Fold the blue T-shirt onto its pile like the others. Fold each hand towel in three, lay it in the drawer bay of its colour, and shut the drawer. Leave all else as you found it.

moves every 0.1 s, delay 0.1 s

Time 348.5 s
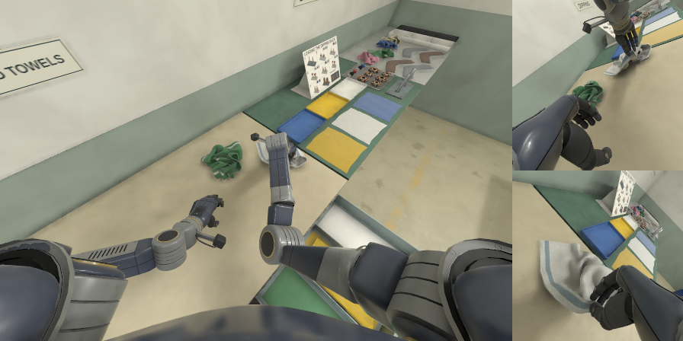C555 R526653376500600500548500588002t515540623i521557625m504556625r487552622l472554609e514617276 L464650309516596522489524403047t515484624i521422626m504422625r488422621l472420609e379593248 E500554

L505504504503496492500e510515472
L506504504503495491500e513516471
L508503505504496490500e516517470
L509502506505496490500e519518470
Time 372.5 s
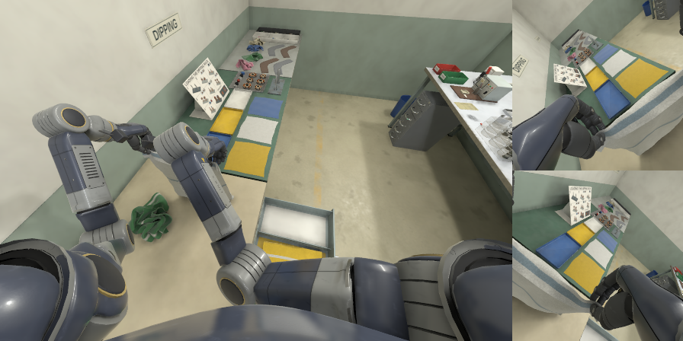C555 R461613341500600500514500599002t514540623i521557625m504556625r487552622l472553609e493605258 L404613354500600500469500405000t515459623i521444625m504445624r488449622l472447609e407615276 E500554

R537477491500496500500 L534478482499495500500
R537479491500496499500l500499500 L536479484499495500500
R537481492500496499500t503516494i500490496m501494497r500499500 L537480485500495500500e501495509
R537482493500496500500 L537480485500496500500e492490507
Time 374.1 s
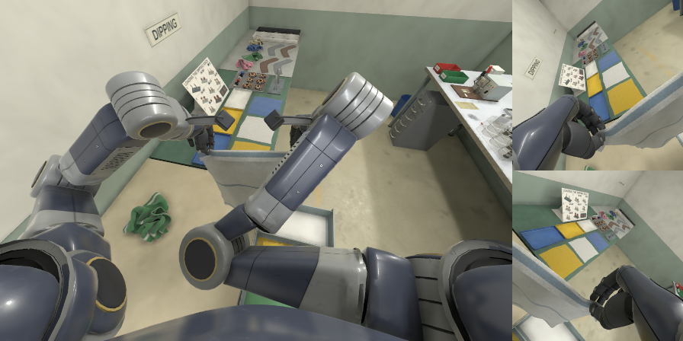C555 R526587330500600500494500600002t515540623i521557625m504556625r487551622l472552609e481578266 L466587331499600500495500400000t514459623i521444625m504445624r488449622l472447609e398577300 E500554

hold
hold
hold
hold
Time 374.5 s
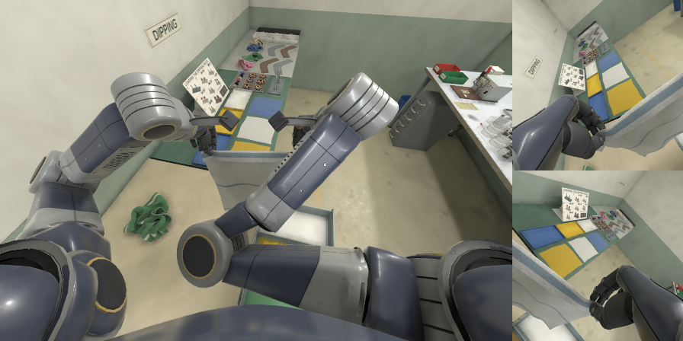C555 R527587330500600500494500600002t515540623i521557625m504556625r487551622l472552609e481578266 L467588330500600500495500400000t514459623i521444625m504445624r488449622l472447609e399577301 E500554

R502499499
hold
hold
hold
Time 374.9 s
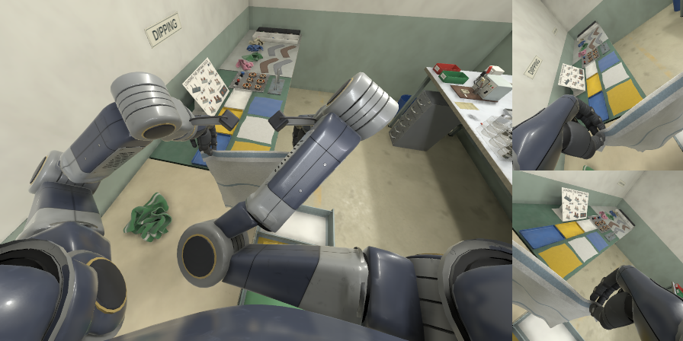C555 R527587330501600500494500600002t515540623i521557625m504556625r487551622l472552609e481578266 L467588330500600500495500400000t514459623i521444625m504445624r488449622l472447609e399577301 E500554

hold
hold
hold
hold
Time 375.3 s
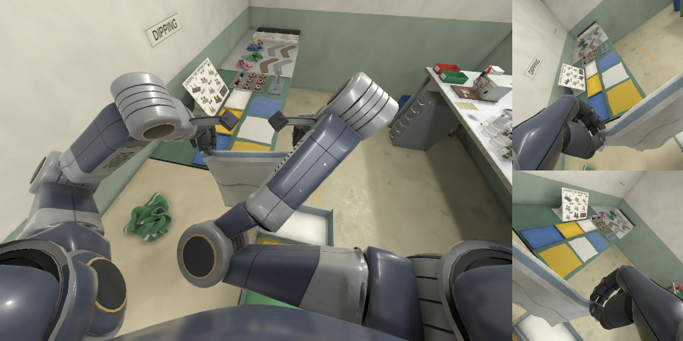C555 R527587330501600501494500600002t515540623i521557625m504556625r487551622l472552609e481578266 L467587330500600500495500400000t514459623i521444625m504445624r488449622l472447609e399577301 E500554

hold
hold
hold
B498500503
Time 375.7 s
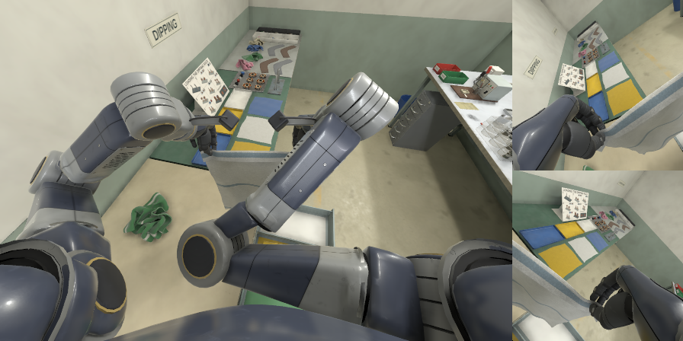C555 R527587330501600500494500600002t515540623i521557625m504556625r487551622l472552609e481578266 L467587330500600500495500400000t514459623i521444625m504445624r488449622l472447609e399577301 E500554

B495501510
B492502518
B489502525
Lt503487495 B485502533
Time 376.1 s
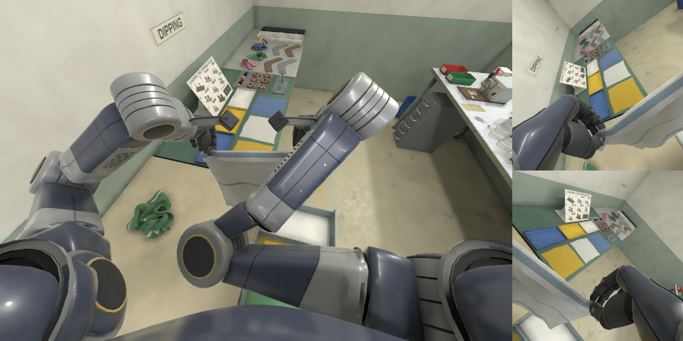C555 R527588330500600500494500600002t515540623i521557625m504556625r487551622l472552609e480578265 L467588330500600500495500400000t514459623i521444625m504445624r488449622l472447609e398577300 E500554

B481503540
B478504546
B476504552
B473503558
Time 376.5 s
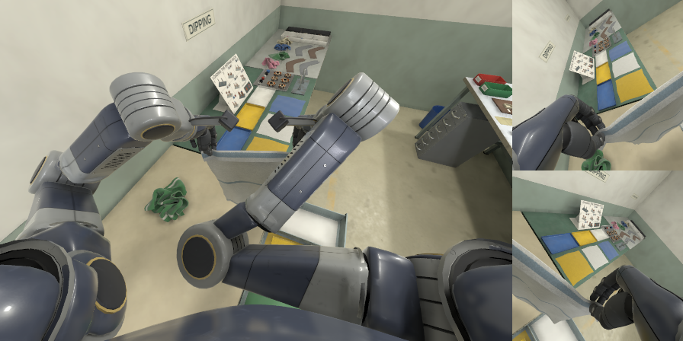C555 R527587330501600500494500600002t515540623i521557625m504556625r487551622l472552609e481578265 L467587330500600500495500400000t514459623i521444625m504444624r488449622l472447609e399577300 E500554

B470503563
B468504568
B467505572
B465505575
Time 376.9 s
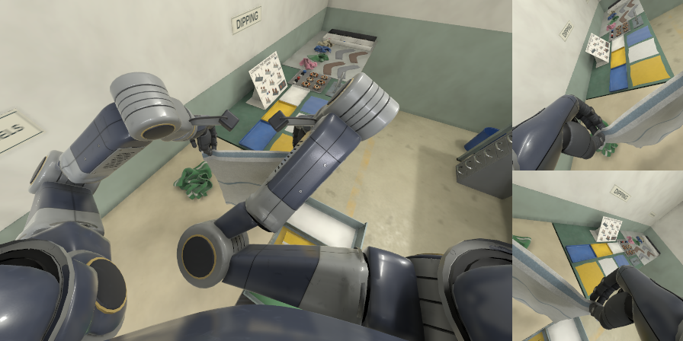C555 R527587330501600500494500600001t516540623i521557625m504555625r487551622l472552609e481578265 L467588330500600500495500400000t514459622i521444625m504444625r488449622l472447609e399577300 E500554

B464504578
B463504580
R503500498500500501500 L503499498500500501500 B462504581
B462505581
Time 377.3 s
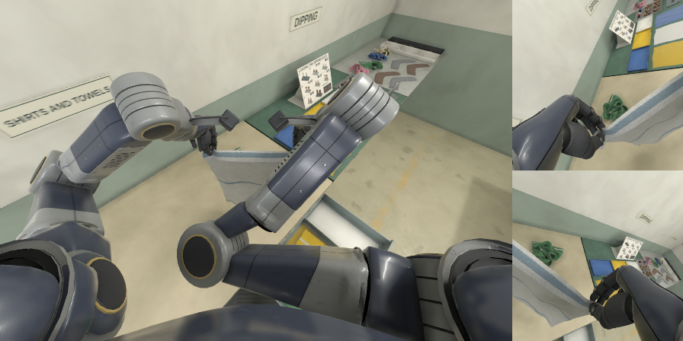C555 R527587330501600500494500600001t516540623i521557625m504555625r487551622l472552609e482578266 L467588330500600500495500400000t513459622i521445625m504444625r488449622l472447609e400577301 E500554

B462505581
Rm500494498 L501499499 B463504580
Lt504487495 B463504578
B464504576
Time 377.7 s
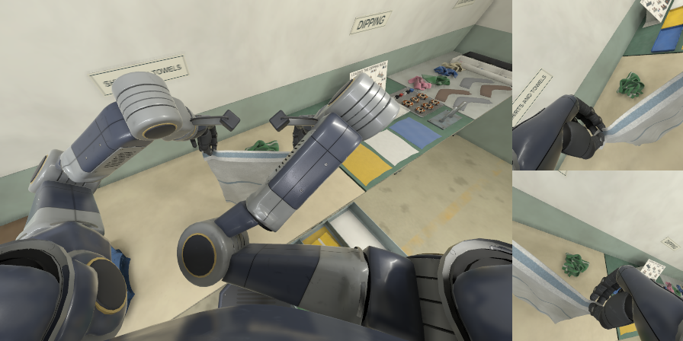C555 R527587330500600500494500600001t516540623i521557626m504555625r487551622l472552609e482578266 L467588330500600500495500400000t513459622i521445625m504444625r488449622l472447609e400576301 E500554

Rr500499500 B466504573
Ri499489496 B468504569
B470504564
B473504559
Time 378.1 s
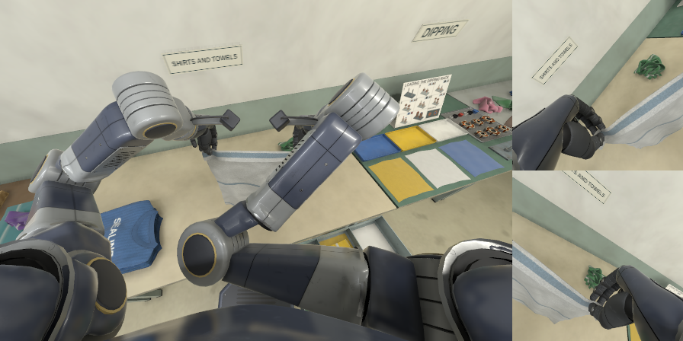C555 R528587330500600500494500600001t517540623i521557626m504554625r487550622l472552609e482578267 L467587331500600500495500400000t513459622i521445625m504444625r488449622l472447609e400576302 E500554

B475504554
B478503548
B481503541
B484503534
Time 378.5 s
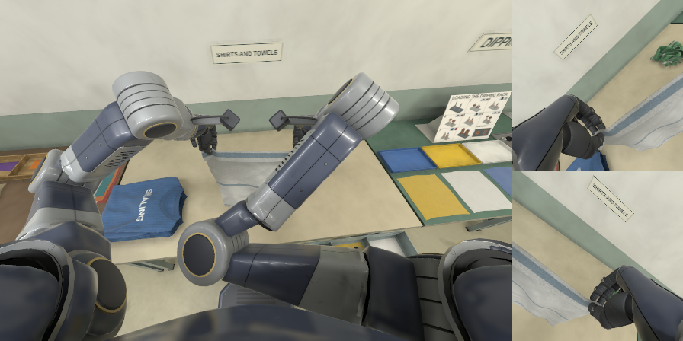C555 R527587331500600500494500600000t517540623i521557626m504554625r487550622l472552609e482578267 L467588331500600500495500400000t512459622i521445625m504444625r488449622l472447609e400576302 E500554

B487502527
B491501520
B495501512
hold
